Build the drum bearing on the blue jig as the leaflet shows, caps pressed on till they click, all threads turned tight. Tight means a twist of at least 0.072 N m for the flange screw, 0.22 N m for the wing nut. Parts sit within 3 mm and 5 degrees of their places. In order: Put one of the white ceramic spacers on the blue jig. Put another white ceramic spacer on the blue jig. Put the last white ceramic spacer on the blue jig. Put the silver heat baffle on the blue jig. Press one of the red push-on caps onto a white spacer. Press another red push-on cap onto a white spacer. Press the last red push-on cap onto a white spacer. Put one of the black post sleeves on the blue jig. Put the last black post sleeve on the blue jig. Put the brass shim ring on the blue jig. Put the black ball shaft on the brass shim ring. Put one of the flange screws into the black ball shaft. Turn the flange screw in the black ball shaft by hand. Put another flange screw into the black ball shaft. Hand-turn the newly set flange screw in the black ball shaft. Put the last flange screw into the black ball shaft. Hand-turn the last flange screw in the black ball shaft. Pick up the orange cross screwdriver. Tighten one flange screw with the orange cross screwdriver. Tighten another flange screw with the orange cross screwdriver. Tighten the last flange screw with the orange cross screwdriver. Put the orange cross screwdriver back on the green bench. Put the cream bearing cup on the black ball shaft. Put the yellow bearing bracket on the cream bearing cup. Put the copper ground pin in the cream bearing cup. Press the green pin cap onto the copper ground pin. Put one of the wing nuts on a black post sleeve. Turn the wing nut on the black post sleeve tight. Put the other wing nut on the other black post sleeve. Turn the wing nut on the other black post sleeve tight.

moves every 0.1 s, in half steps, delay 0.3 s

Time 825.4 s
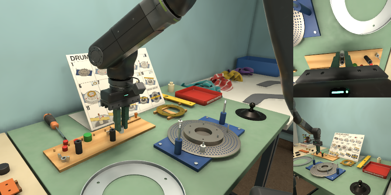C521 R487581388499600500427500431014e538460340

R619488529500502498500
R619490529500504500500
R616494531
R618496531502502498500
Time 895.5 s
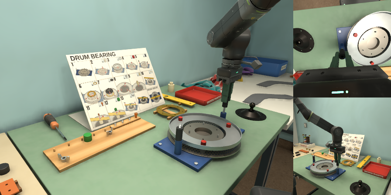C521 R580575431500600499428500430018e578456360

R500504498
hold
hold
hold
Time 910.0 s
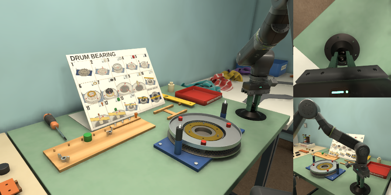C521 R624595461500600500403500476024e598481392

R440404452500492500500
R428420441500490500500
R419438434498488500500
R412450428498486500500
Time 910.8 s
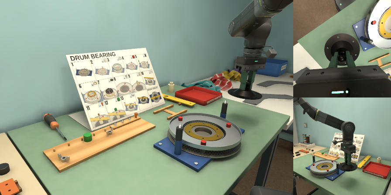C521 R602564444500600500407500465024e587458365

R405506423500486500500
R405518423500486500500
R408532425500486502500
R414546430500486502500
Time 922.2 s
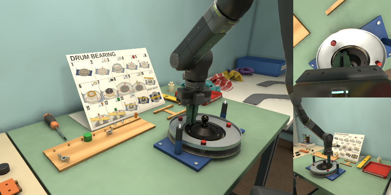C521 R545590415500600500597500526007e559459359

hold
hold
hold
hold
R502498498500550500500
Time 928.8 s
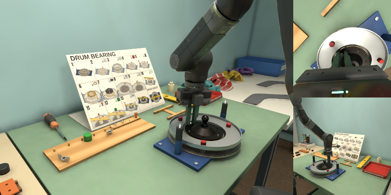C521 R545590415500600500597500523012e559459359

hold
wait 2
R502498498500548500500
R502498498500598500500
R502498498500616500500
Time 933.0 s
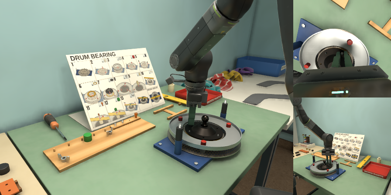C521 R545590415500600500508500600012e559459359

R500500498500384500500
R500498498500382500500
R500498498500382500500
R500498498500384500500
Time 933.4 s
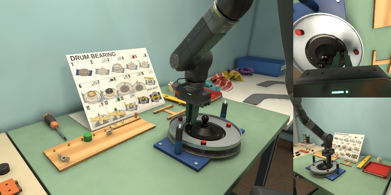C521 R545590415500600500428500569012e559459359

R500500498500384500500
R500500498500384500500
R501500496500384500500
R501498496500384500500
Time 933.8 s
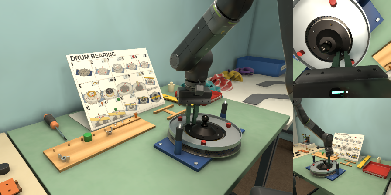C521 R545590415500600500401500488012e559459359

R500498498500384500500
R500498498500384500500
R500498498500384500500
R500498498500382500500
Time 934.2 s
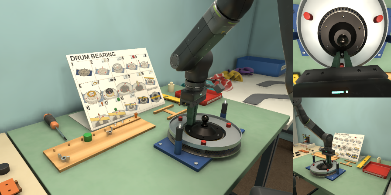C521 R545590415500600500446500416012e559459359

R500498498502382500500
R502498498502384500500
R502498498500384500500
R500500498500384500500
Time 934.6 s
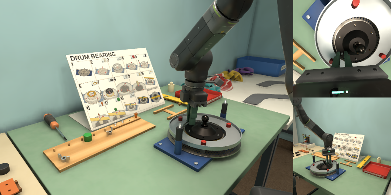C521 R545590415500600500532500405012e559459359

R500502498500384500500
R500500498500384500500
R502502498500392500488
R500502498502432500500
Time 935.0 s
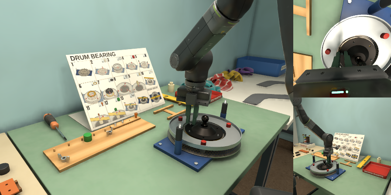C521 R545590415500600500593500464012e559459359

R500500498502476500500
hold
hold
R502498498500500500500
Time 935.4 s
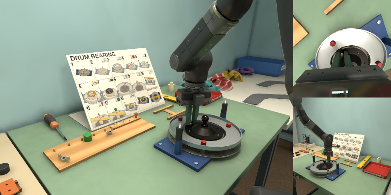C521 R545590415500600500596500527012e559459359

hold
hold
R502498498500550500500
R502498498500600500500
R502498498500616500500
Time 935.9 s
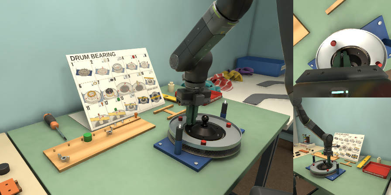C521 R545590415500600500596500527007e559459359

R502498498500618500500
R502498498500618500500
R502498498500618498500
R502498498500618498500
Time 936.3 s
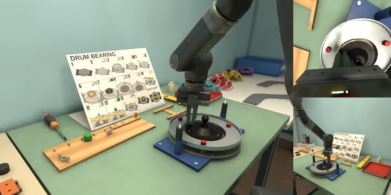C521 R545590415500600500591500460007e559459359

R502498498500618500500
R502498498500618500500
R502498498500618500500
R502498498500616500500
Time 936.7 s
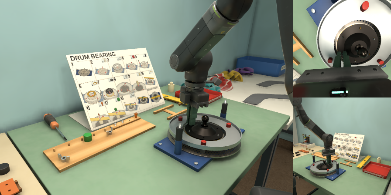C521 R545590415500600500526500403006e559459359

R502498498500616498500
R502498498500618498500
R502498498500618500500
R502498498500616500500
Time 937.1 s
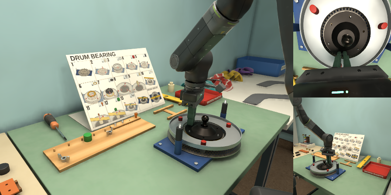C521 R545590415500600500442500419006e559459359

R502498498500616500500
R502498498500618500500
R502498498500618500500
R502498498502616500500
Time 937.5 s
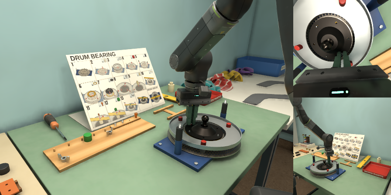C521 R545590415500600500400500494006e559459359

R502498498502616498500
R502498498500616498500
R502498498500616500500
R502498498500616500500
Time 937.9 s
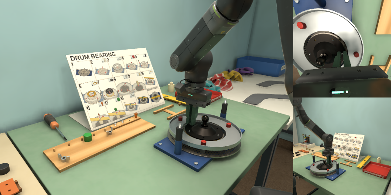C521 R545590415500600500432500574007e559459359

R502500498502618500500
R502500498502618500500
R502500498500608500510
R502500498500566498505
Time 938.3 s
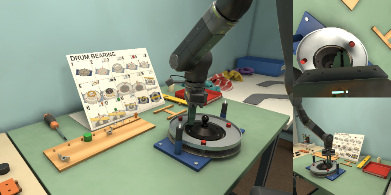C521 R545590415500600500514500599007e559459359

R502500498500524498500
hold
R500498498500492500500
R500496498500450500500
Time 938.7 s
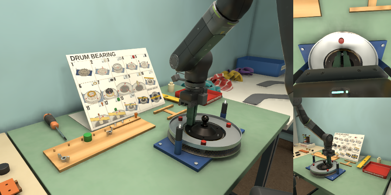C521 R545590415500600500570500572013e559459359

R500494498502406500500
R500494498502386500500
R501496496500384500500
R500498498498384500500
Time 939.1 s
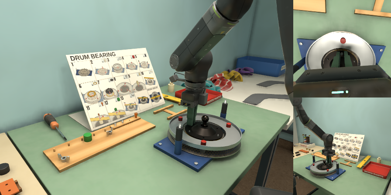C521 R545590416500600500550500587012e559459359

R500500498500384500500
R500500498500382500500
R500498498500382500500
R500498498500384500500
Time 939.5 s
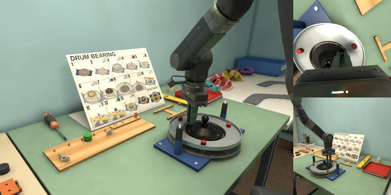C521 R545590415500600500465500594012e559459359

R500498498500384500500
R501498496500384500500
R500500498500384500500
R500502498500384500500
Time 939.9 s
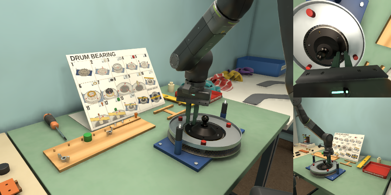C521 R545590415500600500405500532012e559459359

R500502498500384500500
R500498498500384500500
R500496498500382500500
R500496498500382500500
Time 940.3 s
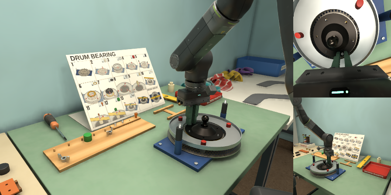C521 R545590415500600500415500447012e559459359

R500498498500384500500
R500498498500384500500
R500498498500384500500
R501498496502384500500
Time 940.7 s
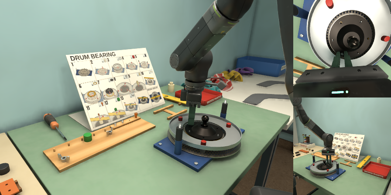C521 R545590415500600500488500401012e559459359

R501498496502384500500
R500500498500384500500
R500502498500384500500
R500502498500384500500
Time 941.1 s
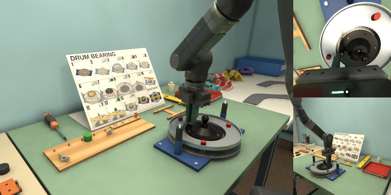C521 R545590415500600500569500428012e559459359

R502502498500390500488
R502500498500432500500
hold
R500498498500496500500
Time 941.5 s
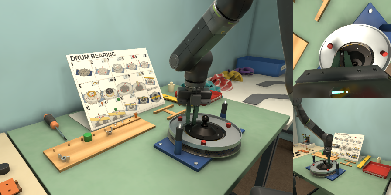C521 R545590415500600500600500507012e559459359

hold
hold
hold
hold
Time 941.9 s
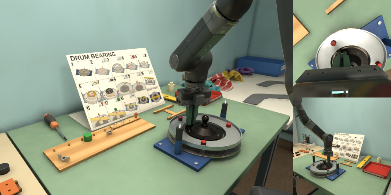C521 R545590415500600500596500527007e559459359

R502498498500550500500
R502498498500600500500
R502498498502616500500
R502498498500618498500
R502500498500620498500
R502500498500618500500
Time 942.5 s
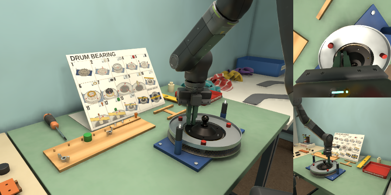C521 R545590415500600500600500492007e559459359

R502500498500618500500
R502500498500618498500
R502500498500618498500
R502500498500618500500
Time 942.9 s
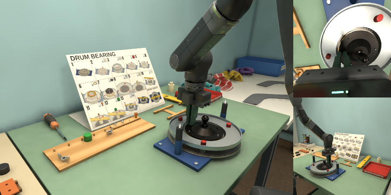C521 R545590415500600500556500417007e559459359

R502500498500618500500
R502500498500618500500
R502500498500616500500
R502500498500616500500
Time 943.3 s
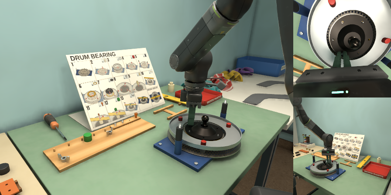C521 R545590415500600500471500404007e559459359

R502500498500618500500
R502500498500618498500
R502500498500618498500
R502500498500618500500
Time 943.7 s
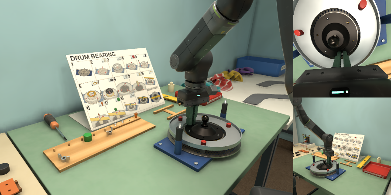C521 R545590415500600500408500461007e559459359

R502500498500618500500
R502500498500618500500
R502500498502618500500
R502500498502618500500
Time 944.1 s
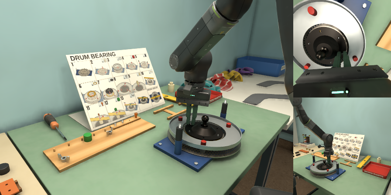C521 R545590415500600500412500547007e559459359

R502500498500616500500
R502500498500618500500
R500500498502618500500
R502500498500610498510
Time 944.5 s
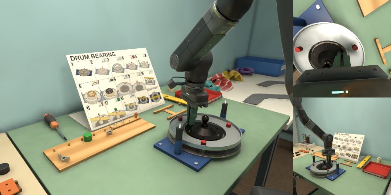C521 R545590415500600500480500598007e559459359

R502500498500568498505
R502500498500524500500
hold
R500498498502492500500
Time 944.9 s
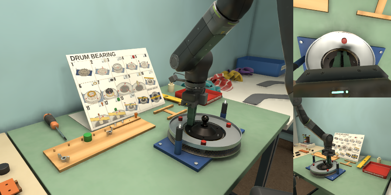C521 R545590415500600500562500578007e559459359

R500496498502450500500
R501494496500406500500
R502494498500388498500
R502494498500384500500
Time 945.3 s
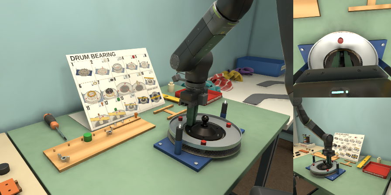C521 R545591415500600500569500573012e559459359

R500498498500384500500
R500500500500384500500
R500500500500384500500
R502500500500386500500
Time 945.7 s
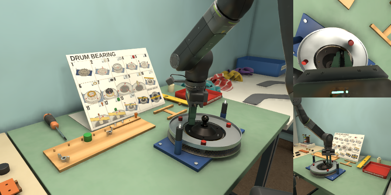C521 R545590415500600500497500600012e559459359

R500500500500386500500
R498500500500384500500
R498500500500384500500
R498500500500384500500
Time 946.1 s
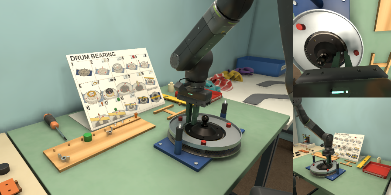C521 R545590416500600500421500562012e559459359

R496500497500384500500
R496500497500384500500
R496500497500384500500
R497500495500384500500
